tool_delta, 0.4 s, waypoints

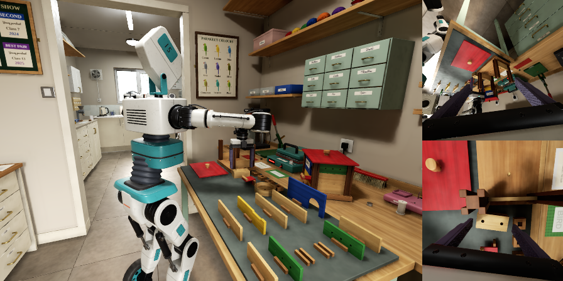R 182 379 1092, 0 100 -1, 99 0 16, 114. L -131 146 1418, 66 68 -31, 42 0 91, 128. Base. Camera 1240, 0 20 98, 100 0 0

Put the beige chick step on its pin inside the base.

R501499537500500499500 L500500500
